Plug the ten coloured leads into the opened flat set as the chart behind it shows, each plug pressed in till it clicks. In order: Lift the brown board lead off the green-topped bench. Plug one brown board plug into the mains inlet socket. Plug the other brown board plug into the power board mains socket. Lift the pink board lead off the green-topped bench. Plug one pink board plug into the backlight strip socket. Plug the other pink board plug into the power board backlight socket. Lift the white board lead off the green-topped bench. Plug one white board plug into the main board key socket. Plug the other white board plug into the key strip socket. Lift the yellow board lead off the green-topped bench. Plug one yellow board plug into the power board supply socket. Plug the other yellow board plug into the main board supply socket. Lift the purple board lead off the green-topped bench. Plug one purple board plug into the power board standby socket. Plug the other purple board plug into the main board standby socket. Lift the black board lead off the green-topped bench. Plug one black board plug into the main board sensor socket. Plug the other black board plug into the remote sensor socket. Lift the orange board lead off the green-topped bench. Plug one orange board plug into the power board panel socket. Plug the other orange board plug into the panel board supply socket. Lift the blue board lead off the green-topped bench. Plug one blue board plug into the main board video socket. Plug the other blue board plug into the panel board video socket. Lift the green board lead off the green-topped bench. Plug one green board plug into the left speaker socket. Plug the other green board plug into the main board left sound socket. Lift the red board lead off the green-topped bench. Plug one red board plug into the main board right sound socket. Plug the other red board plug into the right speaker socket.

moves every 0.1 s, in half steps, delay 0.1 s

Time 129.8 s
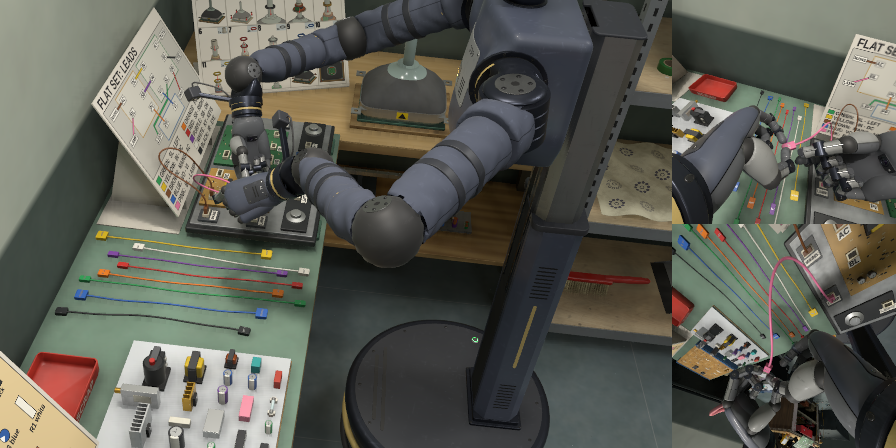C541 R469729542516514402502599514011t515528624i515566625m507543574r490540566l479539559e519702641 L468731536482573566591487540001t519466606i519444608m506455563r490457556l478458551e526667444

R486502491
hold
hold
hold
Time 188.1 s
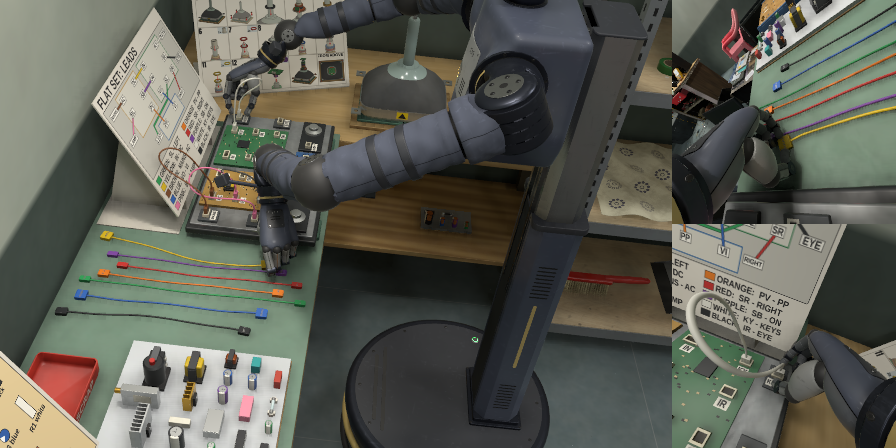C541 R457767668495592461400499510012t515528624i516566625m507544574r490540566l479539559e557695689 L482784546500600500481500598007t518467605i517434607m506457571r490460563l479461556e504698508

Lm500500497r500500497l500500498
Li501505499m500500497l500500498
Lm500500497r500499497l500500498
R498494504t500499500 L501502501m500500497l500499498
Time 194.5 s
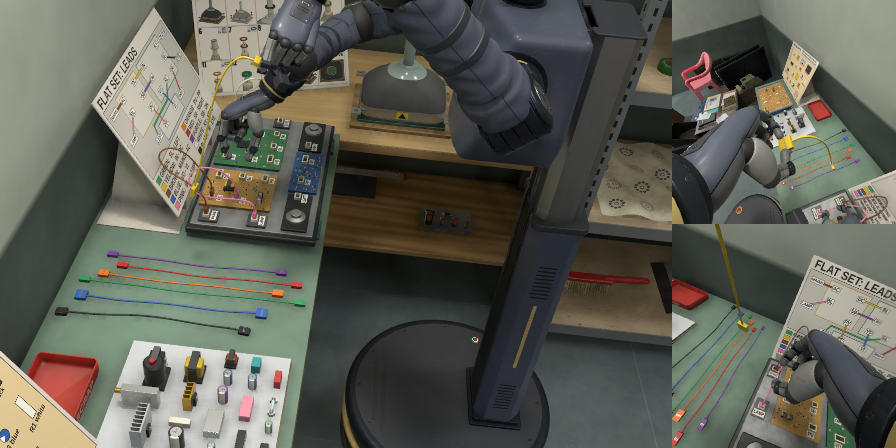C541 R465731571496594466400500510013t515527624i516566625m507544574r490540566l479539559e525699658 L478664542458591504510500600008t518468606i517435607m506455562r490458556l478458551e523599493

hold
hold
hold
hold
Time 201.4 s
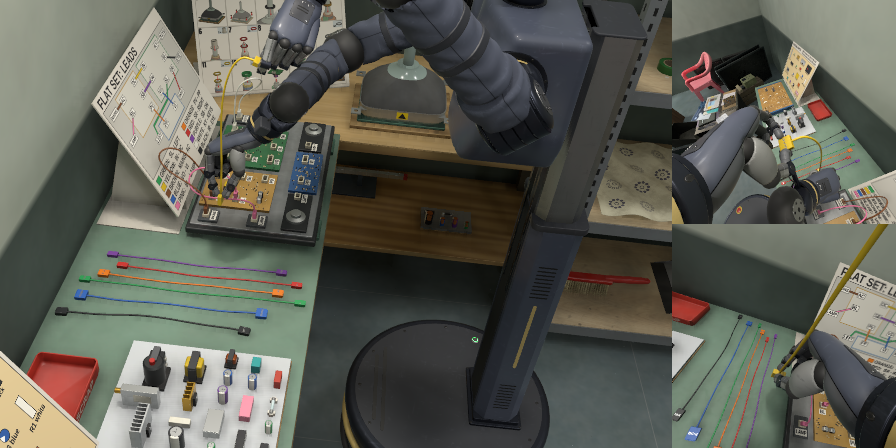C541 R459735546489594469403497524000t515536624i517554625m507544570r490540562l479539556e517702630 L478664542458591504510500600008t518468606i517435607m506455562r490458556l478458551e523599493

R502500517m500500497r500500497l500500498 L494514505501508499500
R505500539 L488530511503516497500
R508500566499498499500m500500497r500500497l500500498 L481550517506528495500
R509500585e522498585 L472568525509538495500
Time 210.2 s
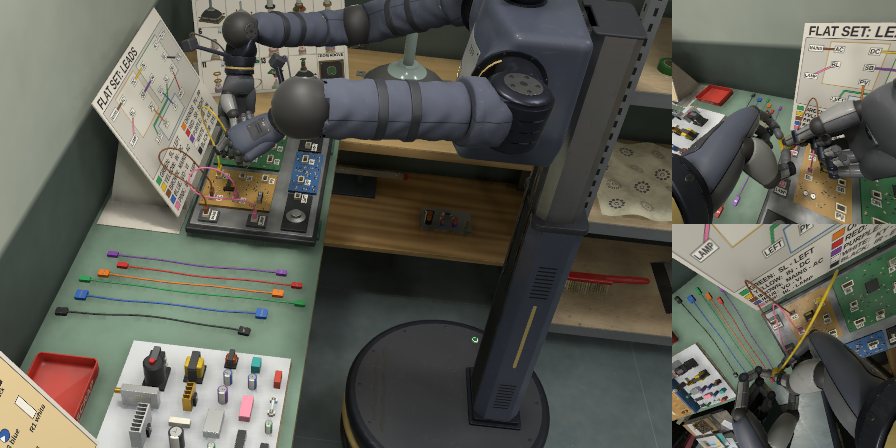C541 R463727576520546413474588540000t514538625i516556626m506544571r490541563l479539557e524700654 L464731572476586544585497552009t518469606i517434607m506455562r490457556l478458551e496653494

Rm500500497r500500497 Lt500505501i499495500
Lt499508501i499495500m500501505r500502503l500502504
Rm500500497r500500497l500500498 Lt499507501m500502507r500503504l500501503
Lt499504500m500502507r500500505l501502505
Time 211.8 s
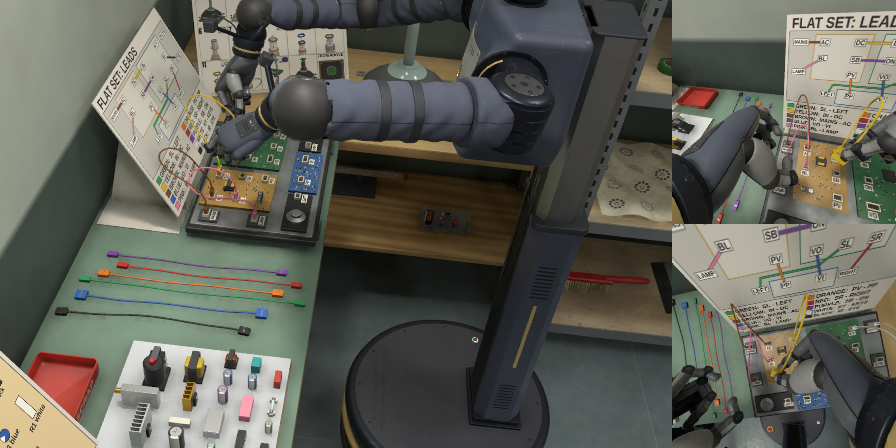C541 R462731604523573436431559542000t514538625i516556626m506545562r490543556l478541551e535694674 L461732577494587548592486537021t517479607i517428607m506457574r490460566l478461560e497651492

R503526581527464543500 L468508537505526485500
R496532571527464543500 L468508537505524485500
R483546553526464541500 L474506531503520489500
R473560535525464540500 L480504523502514493500
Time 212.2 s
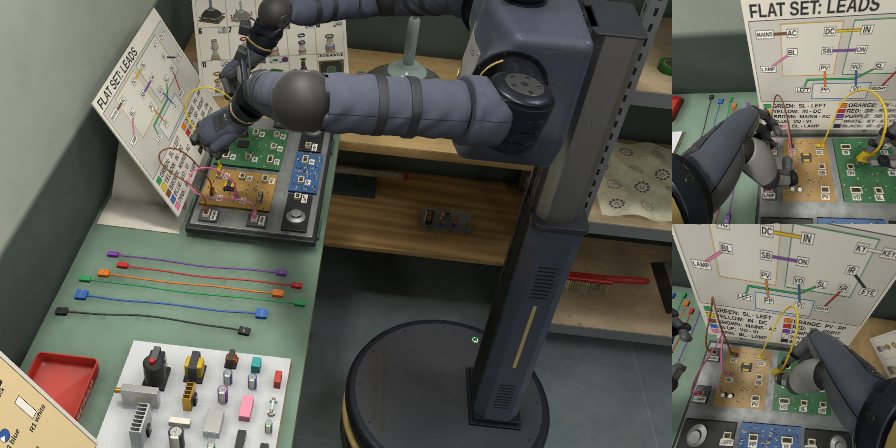C541 R461738622511590458407525528000t514538625i516556626m506545562r490543556l478541551e545694683 L454733585513585551595474519021t517479607i517428607m506457574r490460566l478461560e496651497

R467578517522470534500 L488504511502508496500
R466588504516478526500 L494500505502504496500
R477580499508488515500 L499500501501502499500
R492562500503498506500 L500500500
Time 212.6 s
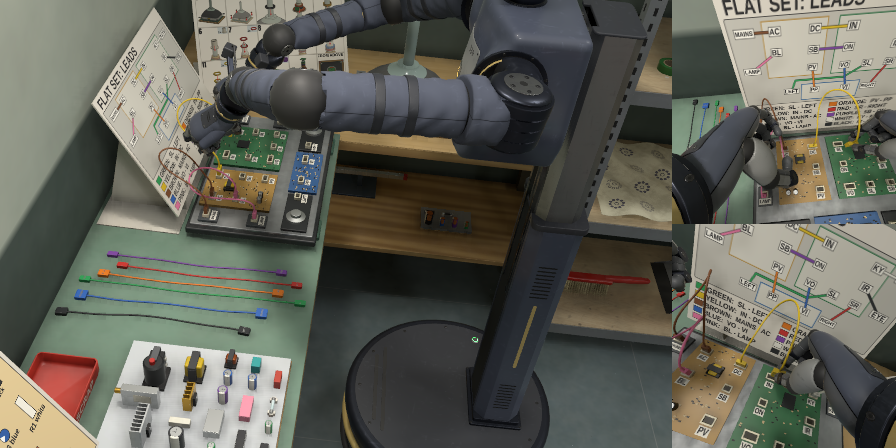C541 R454755626498596472400501509000t514538625i516556626m506545562r490543556l478541551e547700680 L452734588519584551595471513021t517479607i517428607m506457574r490460566l478461560e496653499

R499538499
R500518497
hold
hold
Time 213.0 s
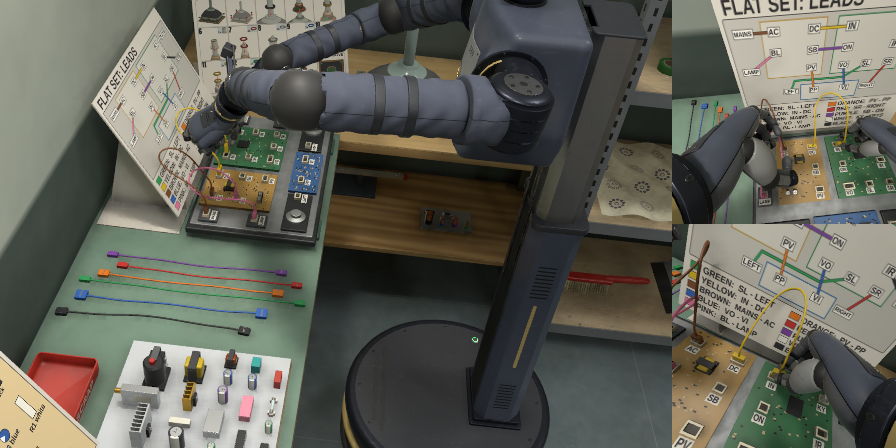C541 R453762626497596473400499509000t514538625i516556626m506545562r490543556l478541551e547703678 L453734588519584551595471512021t517479607i517428607m506457574r490460566l478461560e495653499

hold
R501500501499504501500e500496503
R501502501499506501500
R500502500497510503500
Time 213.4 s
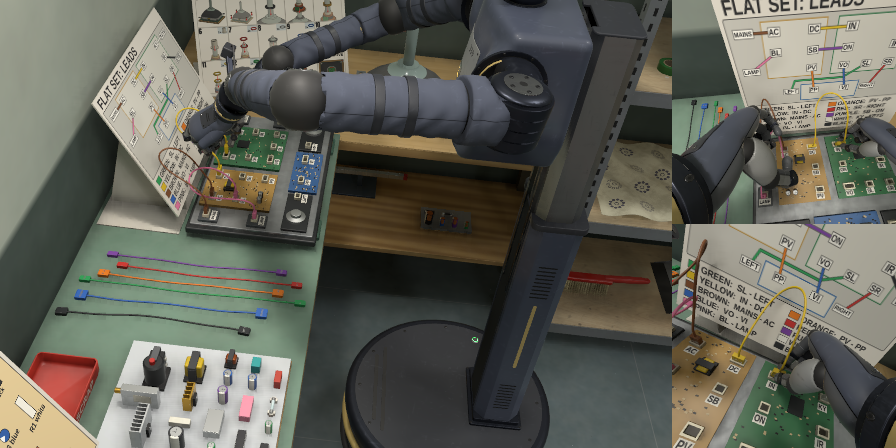C541 R453762626496596472401499512000t514538625i516556626m506545562r490543556l478541551e547702679 L453734588519584551595471512021t517479607i517428607m506457574r490460566l478461560e495653499

R501502499497512503500
R500502500498512504500
R500502500498508504500
R501506499499504501500
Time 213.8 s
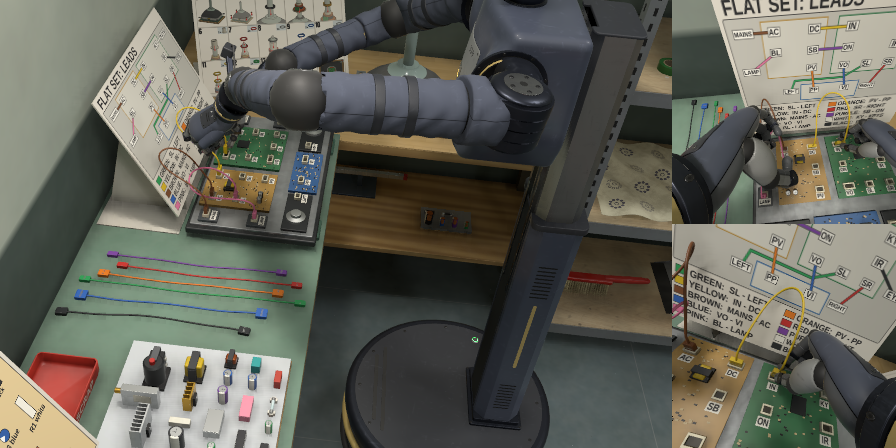C541 R453763626491595471402497519000t514538625i516556626m506545562r490543556l478541551e549705678 L453734588519584551595471513021t517479607i517428607m506457574r490460566l478461560e495653499

R500506500
R500508500
R500510500
R500510500
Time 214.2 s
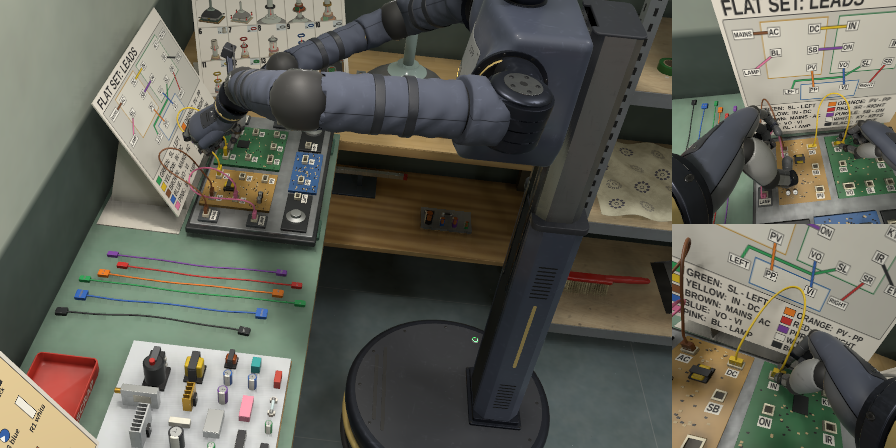C541 R453765626490595471402496520000t514538625i516556626m506545562r490543556l478541551e549705677 L453734588519584551595471513021t517479607i517428607m506457574r490460566l478461560e495653499

R503510500
R503510500
R501512499
hold
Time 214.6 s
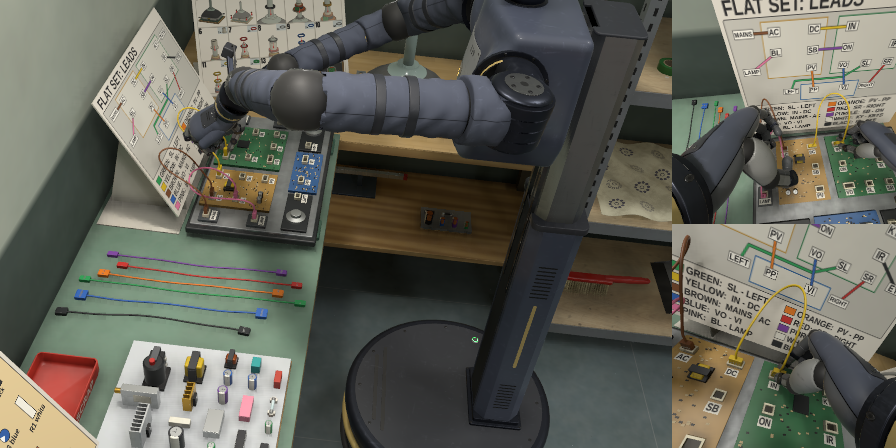C541 R453765626490595470402496520000t514538625i516556626m506545562r490543556l478541551e549706677 L453734588519584551595471513021t517479607i517428607m506457574r490460566l478461560e495653499

hold
hold
R503512500t503521492i504479491m500500501 L508500491496492498500t501495500i501505500
R503516500t503524490i504476489 L520500477492482497500
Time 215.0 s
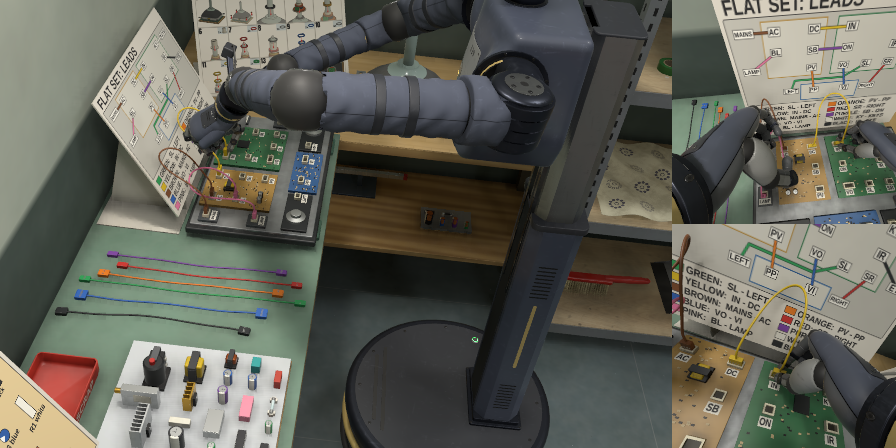C541 R453765626490595470402496520000t514538625i516555626m506545563r490543556l478541551e549706677 L454734587518585550594471515020t517478607i517429607m506457574r490460566l478461560e496652499

R504518502t503525490 L532500461486472496500t500496500i500505501
R503522500i504476489l500501500 L542498449480462496500t500498500i500503501
R503522500m500500499 L552500438478454493500i500502500e505462503
R503520500 L556500431474448491500t500498500e505464509
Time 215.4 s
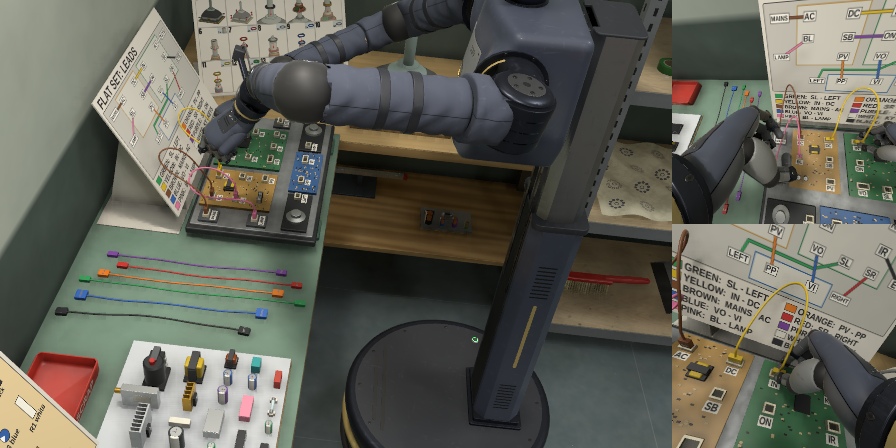C541 R453767626490595470402496520000t514539625i517555626m506545563r490543556l478542551e550707677 L462734576508590543586472543013t517473607i517434608m506457574r490460566l478461560e497646497

R503514500 L558502430474446491500t500500499i501503499e504474513
R503510500 L558506432474446491500t500497498i501506498m500500498r500500498l501499498
R501508499 L556518434474448491500t500499499i500502499m500499500r500500501l501500500
L555530435474450491500t500499501i499498501r500500501
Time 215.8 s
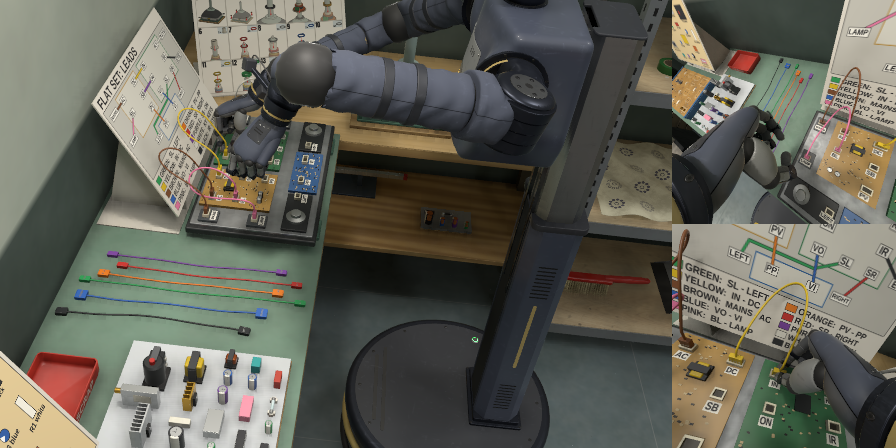C541 R453766626490595470402496520000t514539625i517555626m506545563r490543556l478542551e550707677 L475735560499596527560479577008t517471605i518438607m506457573r490460565l479461559e497642500

L553552439476452492500l500500501e490554507
L550572442476456492500m500500501e489580502
L546590443479458492500e492598500
L542596449481460493500e498596504
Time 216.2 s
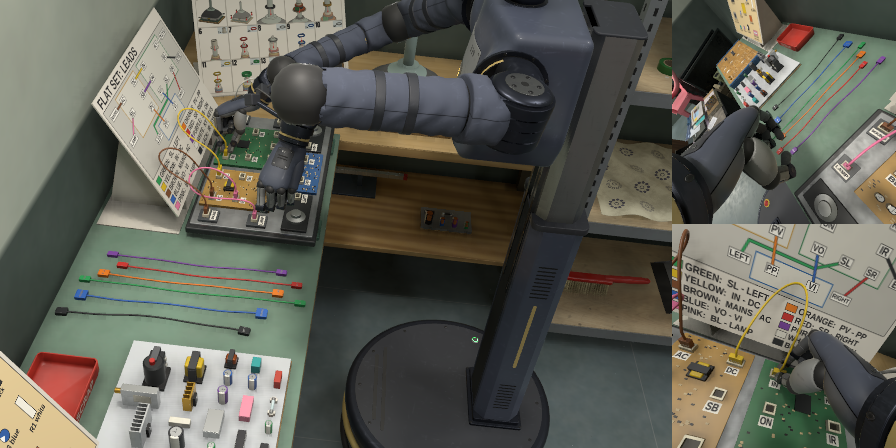C541 R453766626490595470402496520000t514539625i516555626m506545563r490543556l478542551e550706677 L485750547498599510529491595010t517471607i517435608m506456574r490460566l479461560e495657501

L535600458483466496500e504596504
L527600468486474496500e511598503
L515586481e514584501
L503566495499496499500e516566497
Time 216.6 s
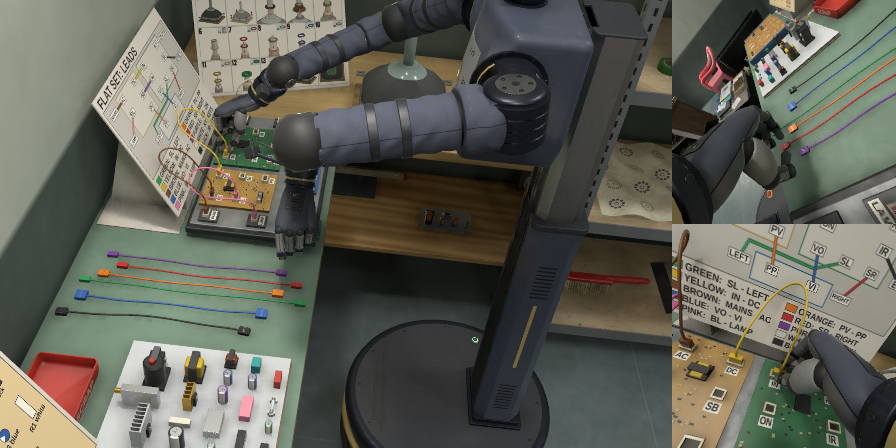C541 R453767626490595470402496520000t514539625i516555626m506545563r490543556l478542551e550706677 L491771539500600500510500599010t517471607i517435608m506456574r490460566l479461560e497677501

L500542500e511544498
L500522500
hold
hold
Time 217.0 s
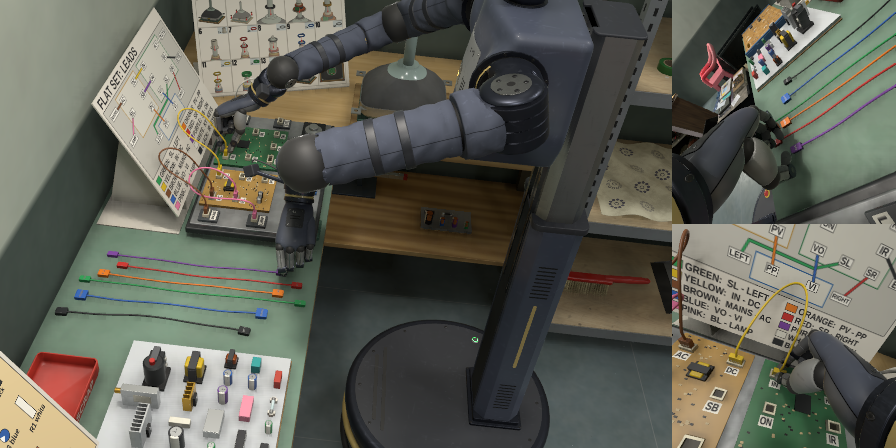C541 R453766626490595470402496520000t514539625i516555626m506545563r490543556l478542551e550706677 L492777539500600500510500600010t517471607i517435608m506456574r490460566l479461560e499683501

hold
Rt503521492i503479491m500500501 L497512503500504500500
Rt502509496i501491496m500501503r500499502l500500502 L494524503500508500500e507524502
Rt501494499i499505499m500500507r500498507l501497505 L497530503e513536496
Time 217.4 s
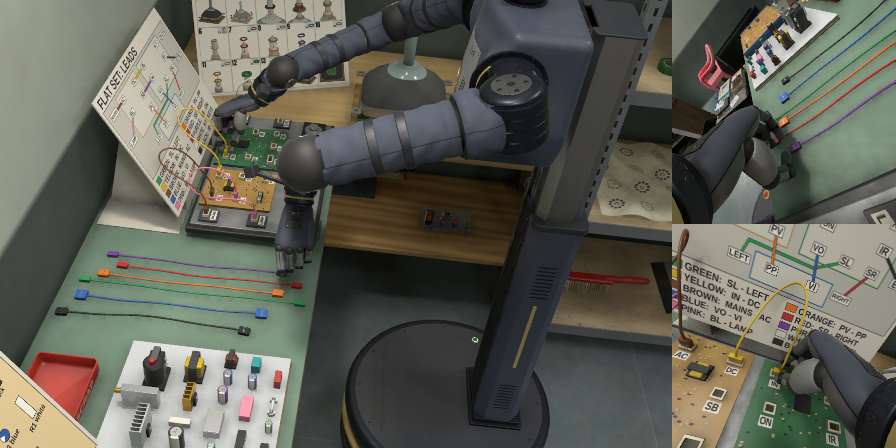C541 R453767626490595470402496520000t515539625i518556626m506545564r490542557l478542551e550707677 L491779540500600500513500599010t517471607i517435608m506456574r490460566l479461560e499685502

Rt500489500i497509499m500497509r500498505l501497507 L497530500e511532498
Rt501488500i498510499m500498508r500499503 L499522499
Rt500493501i498507500m500499504r500500502l500500504 L500514500
Rt500498500i499502500m500501502r500500502l500500502
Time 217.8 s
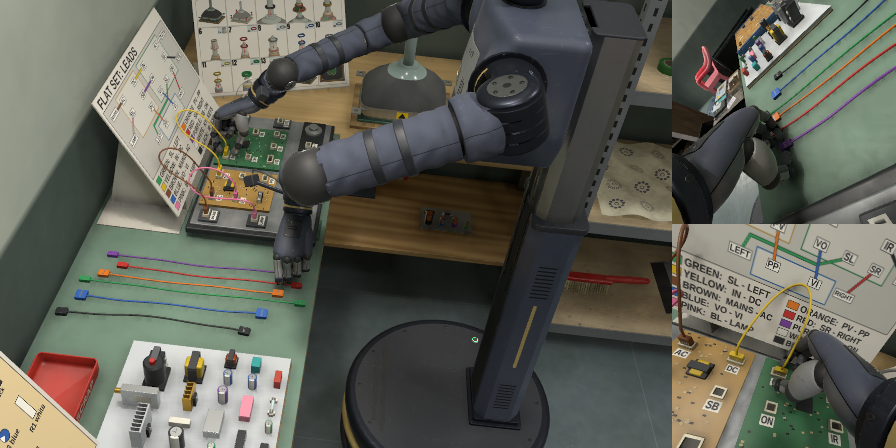C541 R453768626491595471402497520012t515528624i515566625m506543574r490540562l479539558e550707677 L491784539500600500513500599010t517471607i517435608m506456574r490460566l479461560e501690502

Rr500500502
R500500503t500501500r500500502
Rr500500502
R500500500
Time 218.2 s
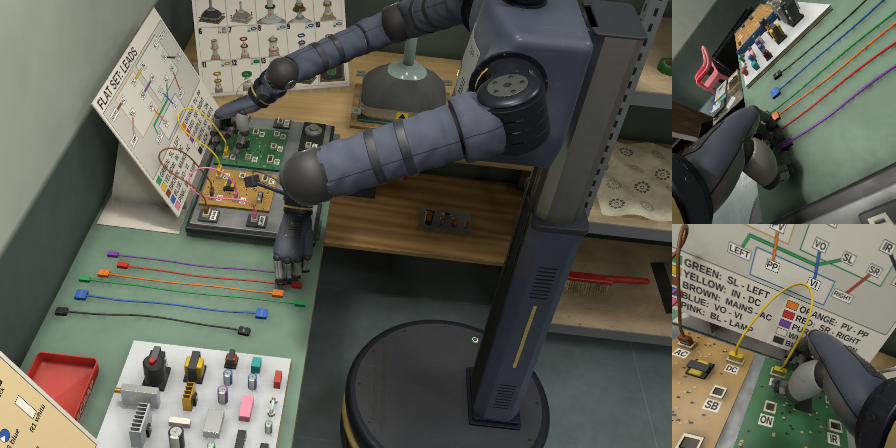C541 R453768626491595471402496520012t515528625i515566625m506544574r490540565l479539560e550707677 L491784539500600500513500599010t517471607i517435608m506456574r490460566l479461560e501690502

hold
hold
R500492503t500499500 L500502500t500496500i500504500
R501480510 Lt500495500i500505500
R502466517
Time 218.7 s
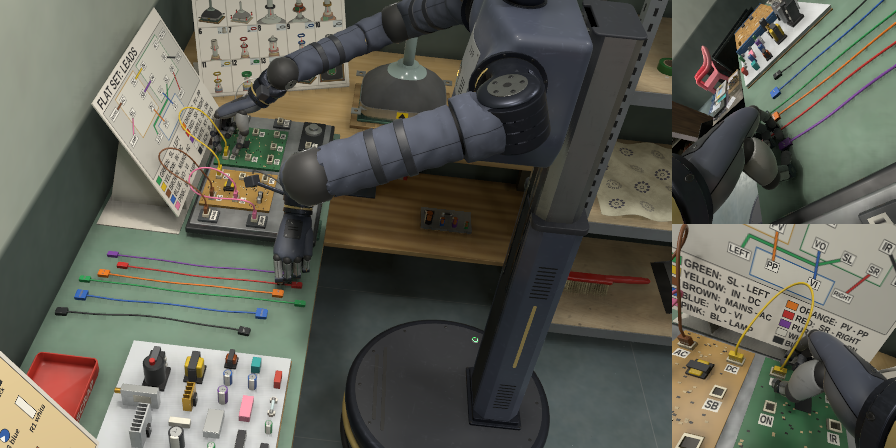C541 R453766627491595471402496520012t515528625i515566625m506544574r490540566l479539560e550706678 L491784539500600500513500599007t517469607i518437608m506456574r490460566l479461560e501690502

R505456520 Li500505500
R506446522 Lt500499500i500505500
R507438520e507464529 Lt500498500i500505500
R507436520e506462527 Lt500501499i500501499
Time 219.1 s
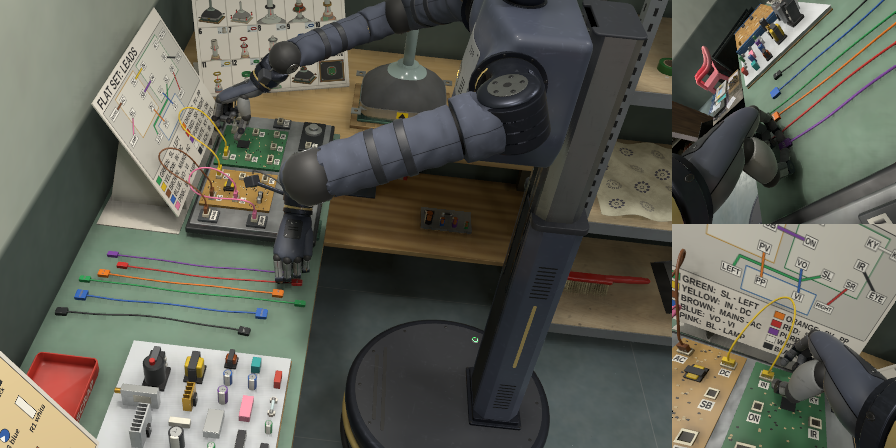C541 R454756631490595471402496520013t515527625i515566625m506544574r490540566l479539560e552700683 L491784539500600500513500599002t517466607i518441608m506456574r490460566l479461560e501690502

R509438519e509464525 Lt501498498i501504498m500500499r500500499l500500499
R509438516 Lt501495497i501506497m500500497r500500497l500500497
R506440513 Lt501494497i501507497l501500497
R508448506 Lm500500497r500500497
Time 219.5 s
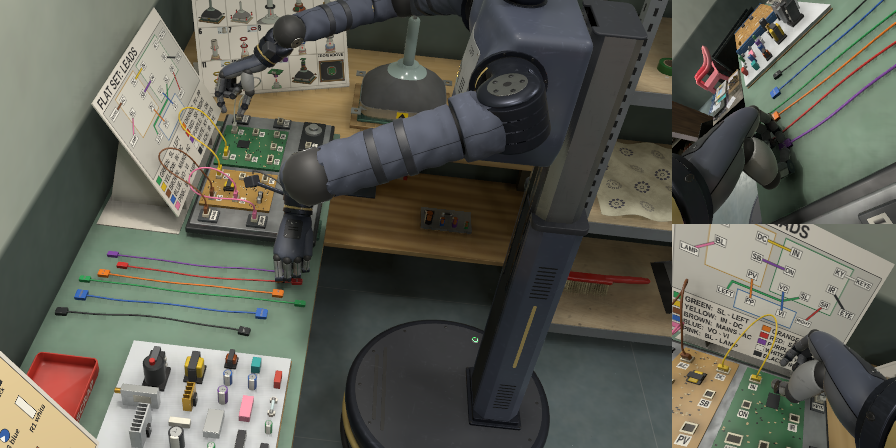C541 R456742635490595471402496520013t515527625i515566625m506544574r490540566l479539560e554693688 L491784540500600500513500599001t518466606i518442607m506456572r490460564l479461558e501690502

R507454496 Lm500500497r500500497l501499498
R507462483499498499500 L500498500m500500497l501500498
R507472469 L500496500m500500497r500500497l500500498
R507482456499498499500 L500492500
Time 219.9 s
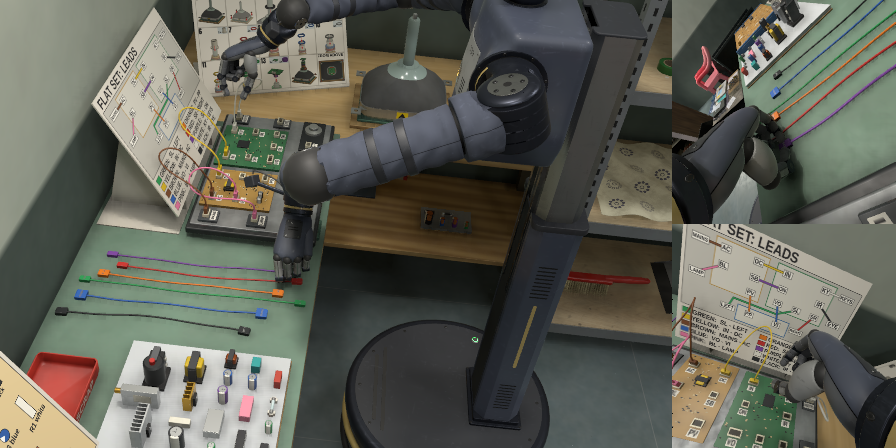C541 R458733633491595470402497519013t515527625i515566625m506544574r490540566l479539560e553691689 L491784540500600500513500599001t518466606i518443608m506456568r490460561l479460555e501690502

R507488448 L500486500t500494497m500500497r500499497l500500498
R506496441500496500500 L500480500
R506500435499496499500 L501472499m500500497r500499498l500499498
R508500434 L501462499
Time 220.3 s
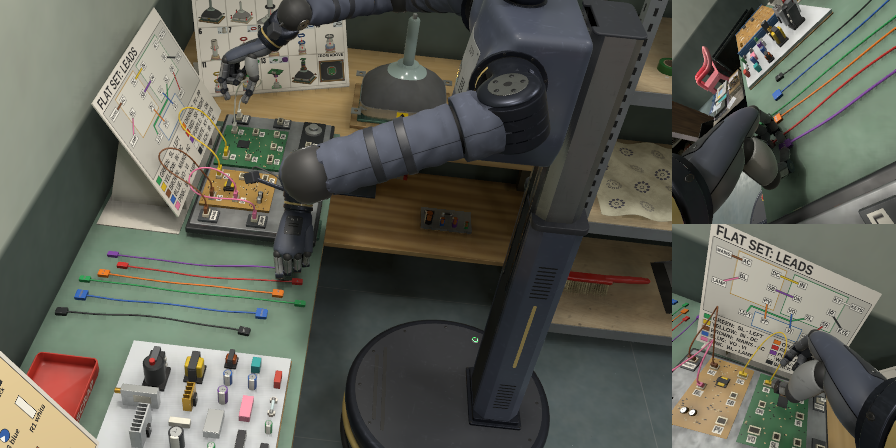C541 R459731621492595469402497517013t515527625i515566625m506544574r490540566l479539560e548694684 L491780540500600500513500599001t518466606i518443608m506456565r490459558l479460553e500687500

R508498434500496500500e470512473 L500448500500500503500
R508500431e469512471 L501424499500500506500m500499499r499499499l500499499
R507500432499498499500 L504402499501500507500
R509500433497496500500 L506390500501498510500e487430479
